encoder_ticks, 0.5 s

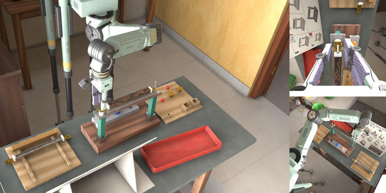R joints -19 113 78 85 68 103 17, 692 -241 265, 0 0 -100, -100 -3 0, 30. Torso joints 619. Base. Camera 1525 -690 1166, -58 46 -67, 55 83 10
1829,3332,2932,3017,2820,3224,2244,30,619,0,0,2048

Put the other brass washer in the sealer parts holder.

1821,3312,2947,3045,2834,3200,2235,30,619,0,0,2048
